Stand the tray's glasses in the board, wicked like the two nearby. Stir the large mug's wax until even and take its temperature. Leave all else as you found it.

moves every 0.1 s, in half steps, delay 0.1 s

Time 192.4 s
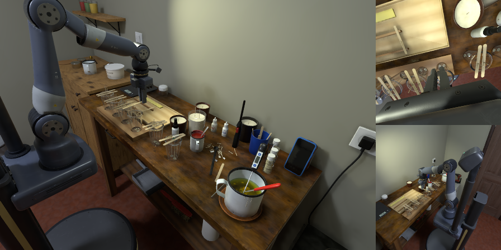C532 R450615479500600500573500432009e393517430

hold
hold
hold
R500500500
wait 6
R496500505
R494502509
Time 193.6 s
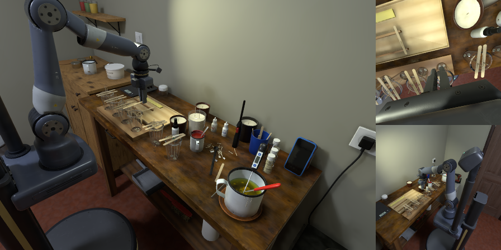C532 R450615480500600500573500432009e393517431

R496502508
R498502504
R498504501
R498506501
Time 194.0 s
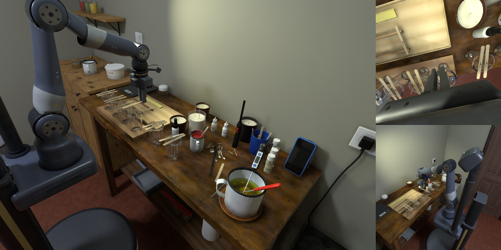C532 R449616481500600500573500432009e393518431

R500506500
R499506498
R501504497
hold
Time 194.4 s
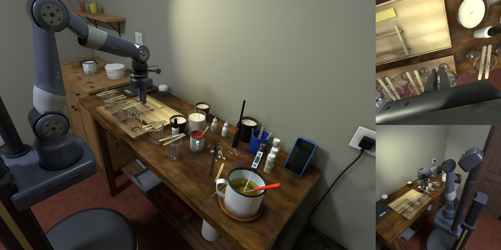C532 R449617482499600500573500432009e394518432

hold
hold
R500520500
R500538500
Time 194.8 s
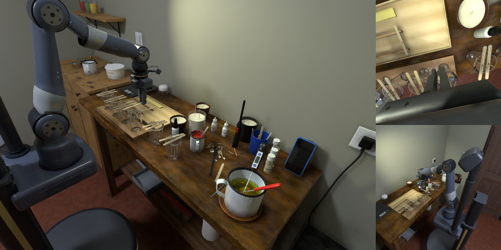C532 R449618481500600500573500432009e394518432

R499538498
R499524498
R499514498
R499508498500500500504
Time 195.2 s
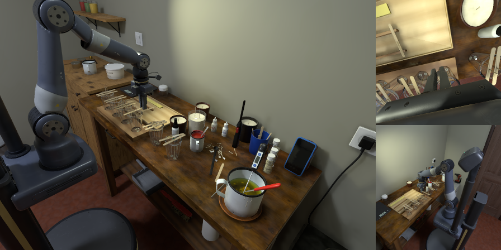C532 R449625481499600500573500432009e397519434

hold
hold
hold
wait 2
R508494519
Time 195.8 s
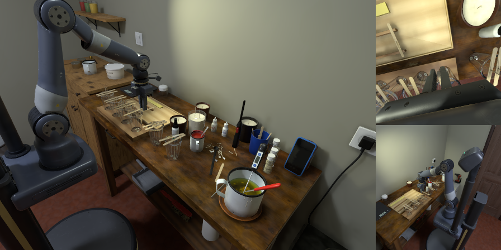C532 R449625481499600500573500432013e397519435

R512492543500502500503
R510508565
R507528582500502500500
R506538592500504500500
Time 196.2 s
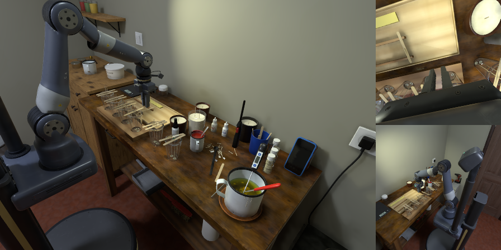C532 R451625490499600499573500432016e400521440

R505538593502504499500
R503536592502504499500
R504536589
R504538589503504501500
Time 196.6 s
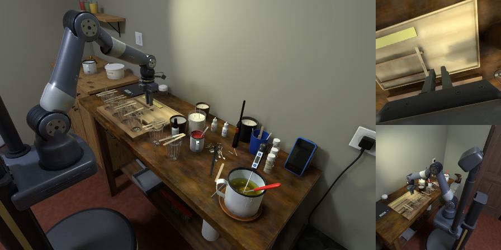C532 R452635512500600499571499429016e407529454

R507538582
R512534562
R515528540
R509516518500502500500
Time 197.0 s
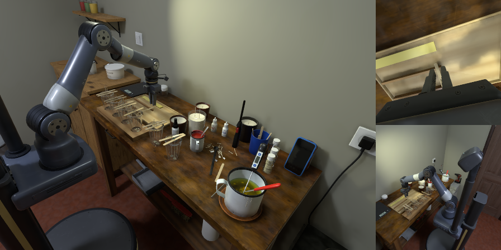C532 R454643528499600499570500428016e412540467

hold
hold
R501496497
hold
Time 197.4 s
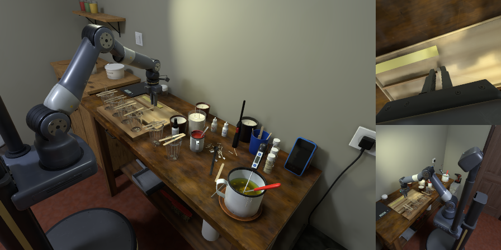C532 R455645530499600499569500428016e414542470

hold
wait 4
R499498496
hold
hold
